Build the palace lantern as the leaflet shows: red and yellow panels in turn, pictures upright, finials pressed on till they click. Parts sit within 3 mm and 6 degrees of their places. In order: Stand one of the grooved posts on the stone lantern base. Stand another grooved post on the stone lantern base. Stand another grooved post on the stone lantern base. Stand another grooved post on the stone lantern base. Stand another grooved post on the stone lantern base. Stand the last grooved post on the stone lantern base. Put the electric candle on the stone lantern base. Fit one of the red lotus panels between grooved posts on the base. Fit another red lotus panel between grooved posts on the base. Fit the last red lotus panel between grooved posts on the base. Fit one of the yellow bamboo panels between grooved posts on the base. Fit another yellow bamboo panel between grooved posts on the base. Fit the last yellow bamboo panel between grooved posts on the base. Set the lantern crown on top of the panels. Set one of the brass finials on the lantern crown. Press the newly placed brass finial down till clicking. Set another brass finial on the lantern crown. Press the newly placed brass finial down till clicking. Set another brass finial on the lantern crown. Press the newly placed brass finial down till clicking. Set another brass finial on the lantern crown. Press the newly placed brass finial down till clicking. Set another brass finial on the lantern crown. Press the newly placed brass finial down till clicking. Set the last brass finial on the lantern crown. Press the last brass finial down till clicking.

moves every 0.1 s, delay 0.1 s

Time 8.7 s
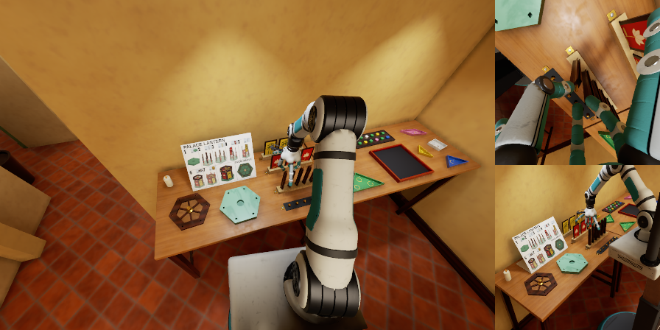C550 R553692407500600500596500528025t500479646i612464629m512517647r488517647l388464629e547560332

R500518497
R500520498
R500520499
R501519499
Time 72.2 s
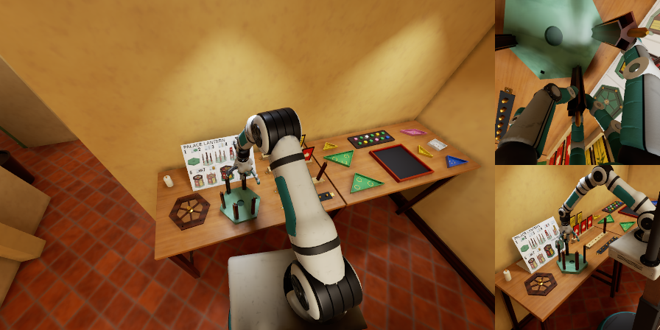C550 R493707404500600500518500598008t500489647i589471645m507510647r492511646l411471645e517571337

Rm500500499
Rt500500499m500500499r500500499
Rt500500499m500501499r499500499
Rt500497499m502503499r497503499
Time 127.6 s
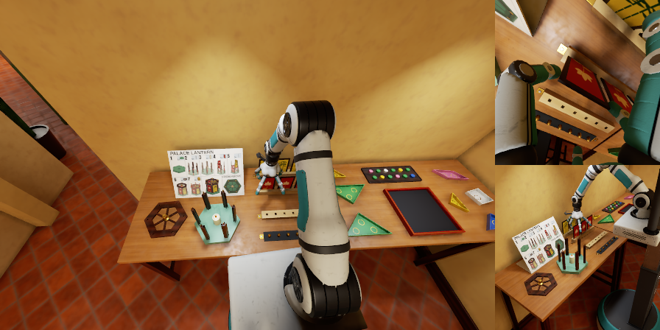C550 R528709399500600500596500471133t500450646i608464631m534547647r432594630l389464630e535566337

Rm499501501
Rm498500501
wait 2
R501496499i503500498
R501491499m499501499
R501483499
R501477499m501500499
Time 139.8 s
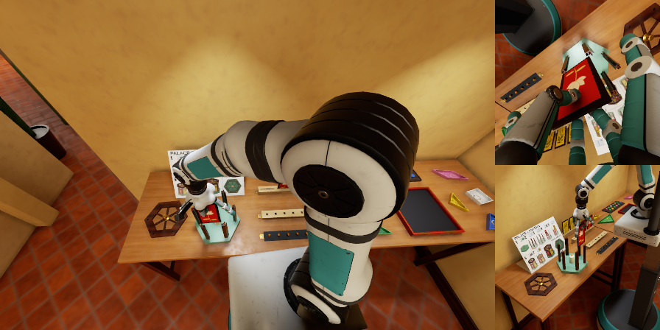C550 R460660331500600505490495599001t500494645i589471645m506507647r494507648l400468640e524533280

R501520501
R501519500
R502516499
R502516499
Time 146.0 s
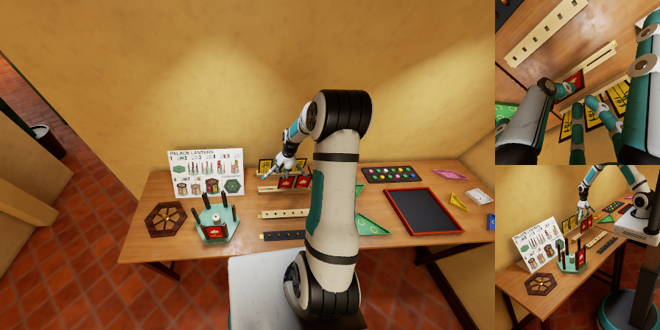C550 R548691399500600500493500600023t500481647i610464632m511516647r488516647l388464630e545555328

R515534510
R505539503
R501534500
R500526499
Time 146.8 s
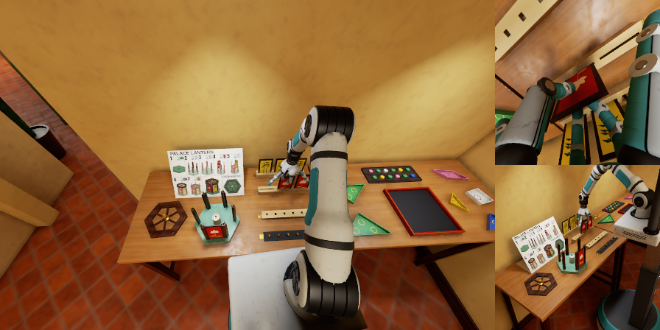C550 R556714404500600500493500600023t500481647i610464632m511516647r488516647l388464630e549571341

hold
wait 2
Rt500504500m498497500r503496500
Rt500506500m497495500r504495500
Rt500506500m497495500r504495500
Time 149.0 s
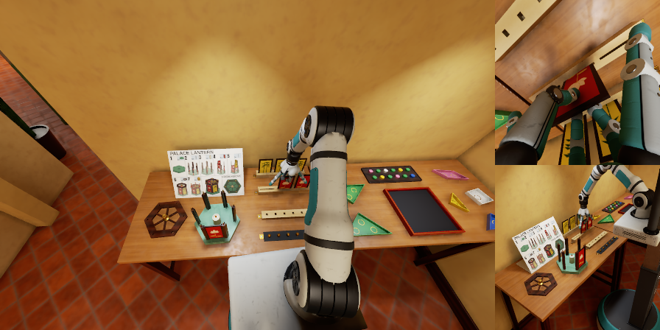C550 R556714404500600500493500600001t500492646i599468640m506507646r494507647l401468641e549572341

R501480499
R500470499
R500464499
R500464499
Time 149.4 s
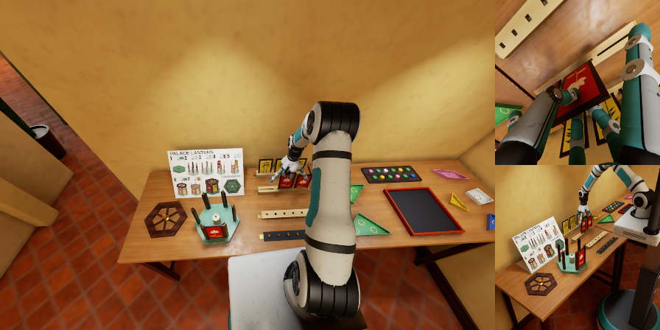C550 R556704405500600500493500600001t500493646i599468641m506507646r494507647l401467641e549566337

R501473499
R501487499
hold
hold
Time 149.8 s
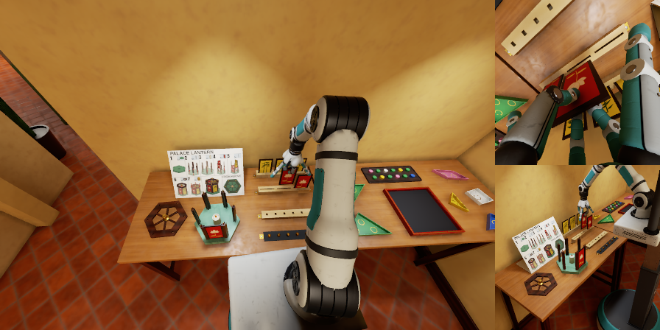C550 R556695405500600500493500600001t500493646i599468641m506507646r494507647l401467641e549560333

R500499499
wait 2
R500499498
hold
R500499499
hold
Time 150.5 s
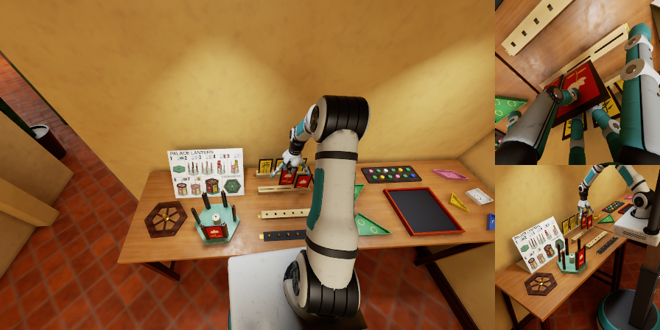C550 R556695404500600500493500600001t500493646i599468641m506507646r494507647l401467641e549560332

hold
R487493494500498500500m489486489
R472486489500495500500
R461481485500492500500
R457480483500491500500
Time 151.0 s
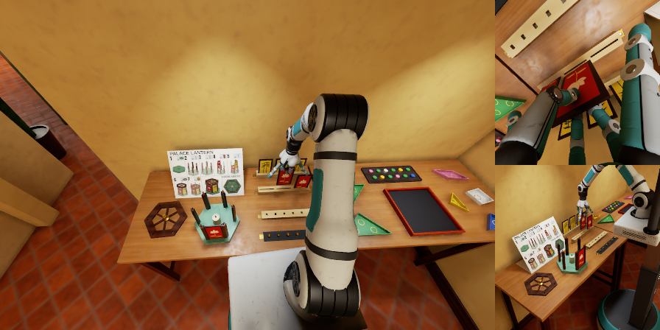C550 R549692402500600500490500599001t500493646i599468641m506507646r494507647l401467641e545557330

R456480482500490500500
R456480483500489501500
R457479483500488501500
R457479483499487501500
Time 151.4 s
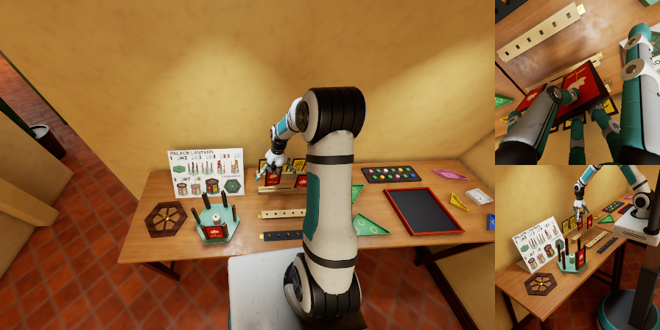C550 R531684395500600500475500597001t500493646i599468641m506507646r494507647l401467641e537550322

R456479483499487501500t500521485r513484487
R456480483500487501500
R457480483500486501500
R457479482500486500500
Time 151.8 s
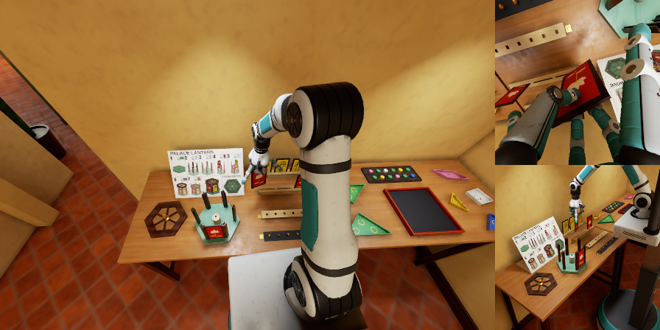C550 R511675388500600500456500590001t500493646i599468641m506507646r494507647l401467641e530545314

R457479483500486500500
R457479483499486501500
R457479483499486501500
R457480483500486501500
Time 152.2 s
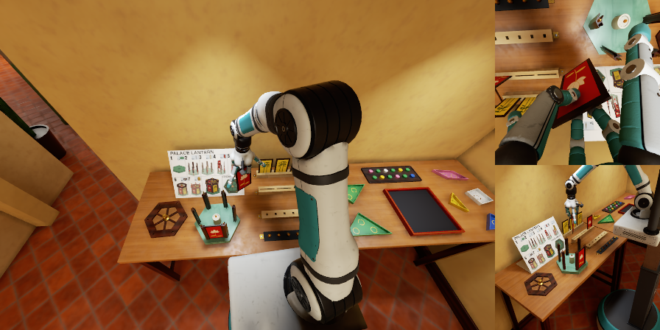C550 R492666381500600500438500579001t500493646i599468641m506507647r494507648l401467641e525541307

R456481483500486501500
R456483482499487501500
R455488482499487501500
R454495482500487501500
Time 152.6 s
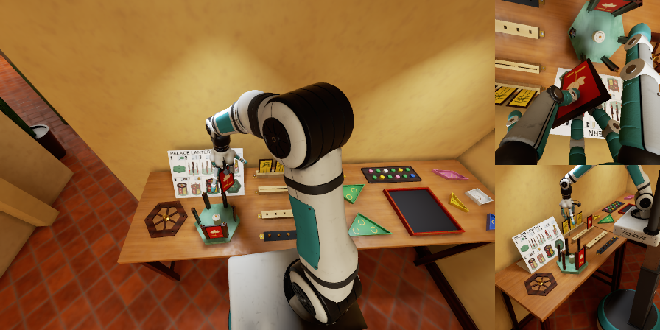C550 R472658374500600500423500564001t500493646i599468641m506507647r494507648l401467641e519540302

R453499482500488501500
R454499482500489501500
R460499483500490501500
R467499486500492501500
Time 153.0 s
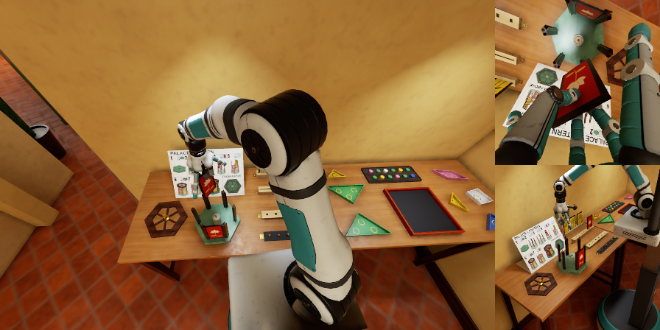C550 R451657366499600499413500549001t500493646i599468641m506507647r494507648l401467641e511543301

R476499489500495501500
R483499492500497500500
R492499496
R498499498
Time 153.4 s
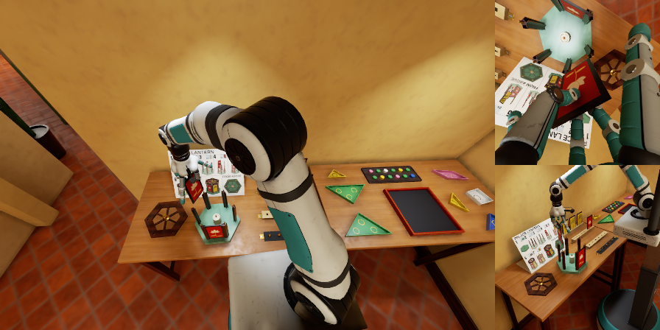C550 R439657361499600499409500541001t500493646i599468641m506507647r494507648l401467641e506545301

R501498499500500501500
hold
R501500499
R499506500
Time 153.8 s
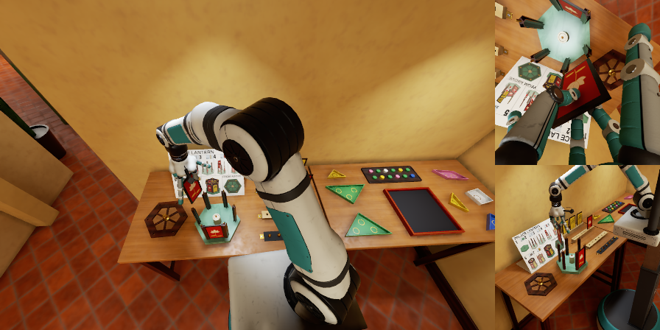C550 R438657361499600499409499541001t500493646i599468641m506507647r494507648l401467641e505546301

R497512501
R498517500
R500520499
R501518499
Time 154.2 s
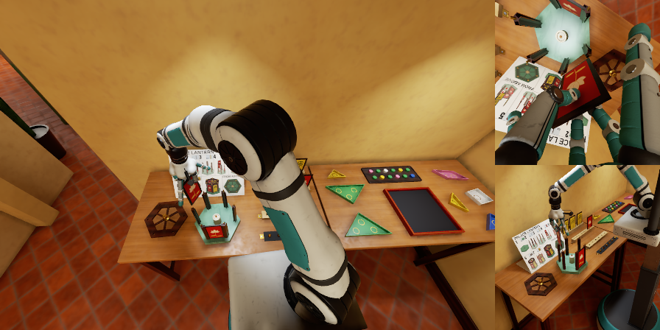C550 R437663361499600499409500541001t500493646i599468641m506507647r494507648l401467641e503548302

R502516499
R502516499
R501516499
R501510499
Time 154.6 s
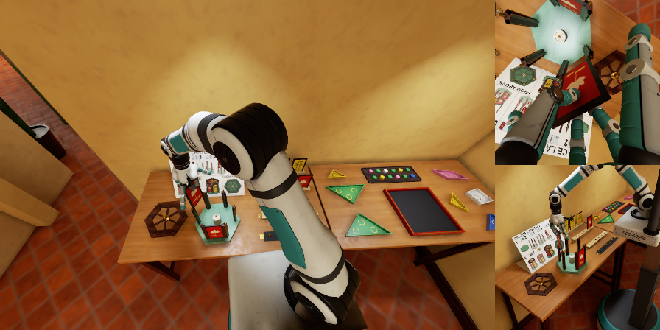C550 R437671361499600499409499541001t500493646i599468641m506507647r494507648l401467641e501551305

hold
hold
hold
hold
hold
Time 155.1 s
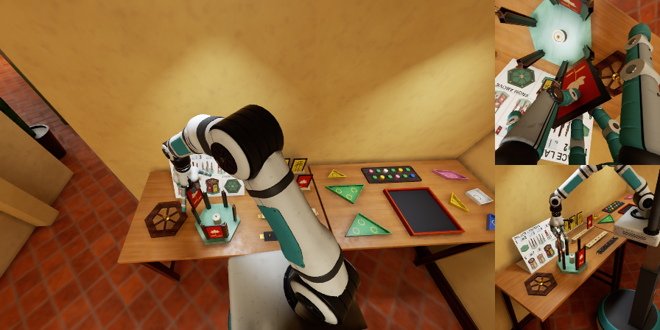C550 R437674361499600499409499541001t500493646i599468641m506507647r494507648l401467641e500552306

R502499499
hold
R502499499
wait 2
R502515499
R503531499
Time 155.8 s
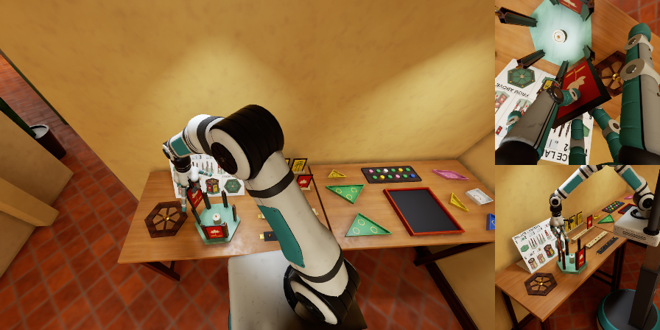C550 R437674362499600499409499541001t500493646i599468641m506507647r494507648l401467641e500551306

R503537498
R503534498
R503531498
R503528498
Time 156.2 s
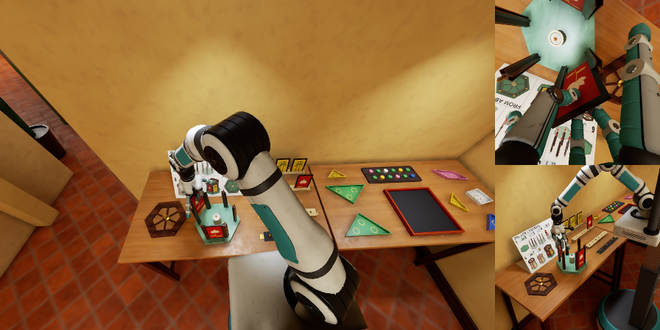C550 R438690361499600499409500541001t500493646i599468641m506507647r494507648l401467641e495558310

R502525499
R502523499
R502521499
R502519498
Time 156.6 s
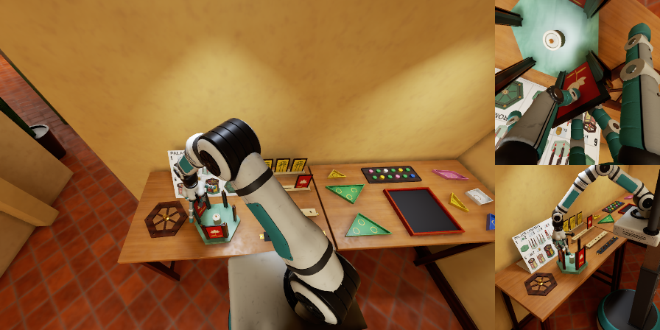C550 R439702361499600499409499541001t500493646i599468641m506507647r494507648l401467641e492564314

R502516498m488486489r514484486
R502513499
R502507499
hold
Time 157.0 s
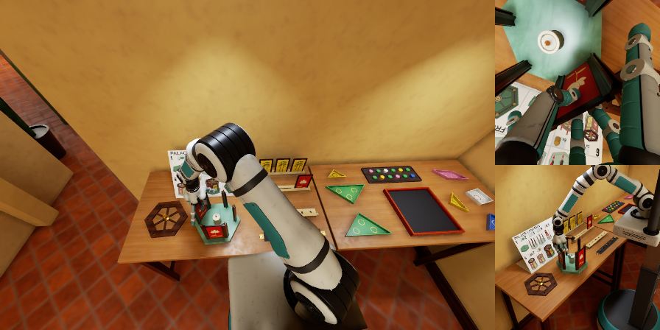C550 R439709361499600499409499541001t500493645i599468641m506507647r494507648l401467641e489568316

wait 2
R501499499t500511493m494493495r507492494
R501498499t500499500i501500500m500499500r500499500
Rm500501500r500501500
Rm500501500
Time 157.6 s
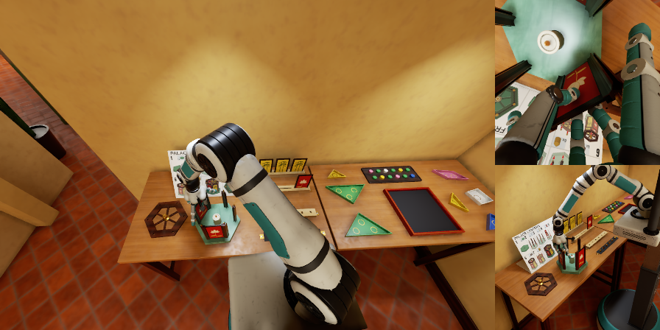C550 R439708361499600499409499541004t500491646i599468641m506508647r493508648l401467641e489568316

Rt500500499m500501499r500501499
Ri499500501m501501499
Rt500496499i500500501m502503499r498503499l499500499
Rt500490500i507498495m504506500r496506499l494498495
Ri506498495l491498493
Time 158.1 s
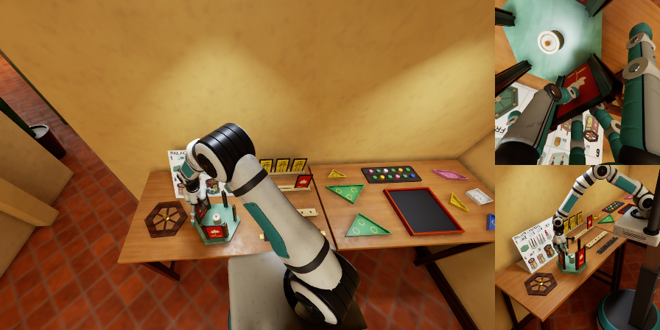C550 R439709361499600499409499541008t500490645i600468640m508510646r492510648l401467641e489568316

R501495499t500495501
R501487499i508497493l493498495
R501476499i508497493l490497491
R502463499l492497493
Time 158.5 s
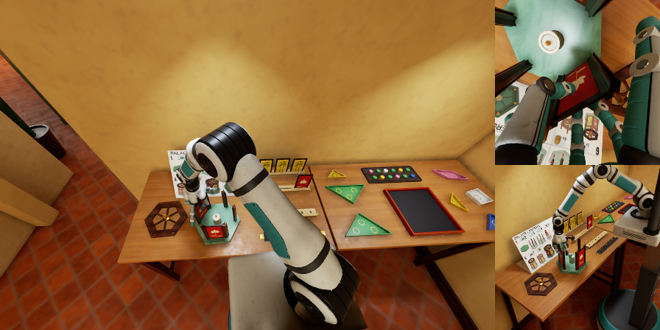C550 R439706361499600499409499541021t500481646i606465635m511515647r489515647l396466637e490567315

R506458500
R513460503500501500500l497499497
R524471507500504500500i501500499
R537485512500506500500
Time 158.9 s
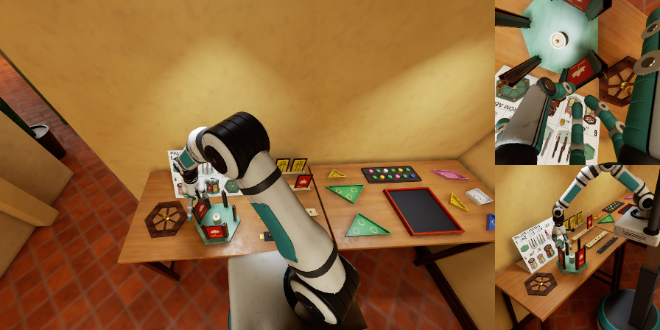C550 R441690361499600500409499541022t500481646i612463630m511515647r489515647l388463630e496557311

R546495514500507499500l497499497
R550499515500509499500
R551501515500510500500
R551501514500510500500l498499498
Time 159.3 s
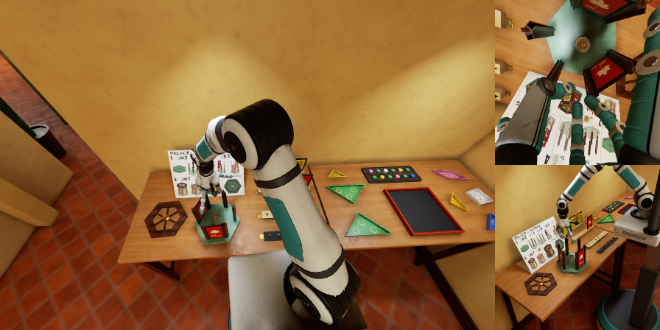C550 R459687368499600500414499551022t500481646i613463629m511515647r489515647l389464631e506552312

R551500515500511499500
R551500515500512499500l499500499
R551501515500512499500
R551501515500512499500
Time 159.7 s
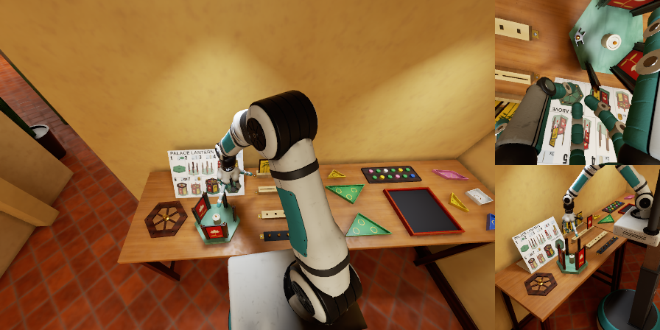C550 R481687375499600499424499565022t500481646i613463629m511515647r489515647l387463629e516549315

R551501515500513500500
R551501515501513500500
R551501515501513499500
R551500515500513499500
